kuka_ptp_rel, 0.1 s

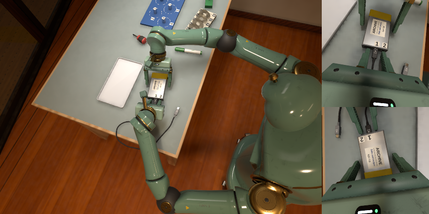R joints 121 13 -78 47 -104 112 -105, 712 -51 25, -15 48 -87, 96 28 -1, 94. L joints 100 29 -55 90 -116 88 -47, 682 43 24, 19 -68 -71, -96 -27 0, 32. Torso joints 50. Camera 439 323 852, 23 -30 -92, -90 -43 -9

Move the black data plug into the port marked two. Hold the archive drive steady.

R: PTP_REL {A1 0.00, A2 0.05, A3 0.01, A4 0.09, A5 0.01, A6 -0.02, A7 0.05}
L: PTP_REL {A1 -0.08, A2 -0.01, A3 -0.02, A4 0.10, A5 -0.06, A6 -0.08, A7 0.10}
